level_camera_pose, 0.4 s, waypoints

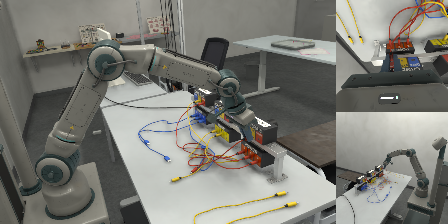R 233 456 784, 36 92 14, -37 0 93, 9. Base. Camera 609, -4 40 92, 100 9 0
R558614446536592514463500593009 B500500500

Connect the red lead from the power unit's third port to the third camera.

R560617445536592514463500593000
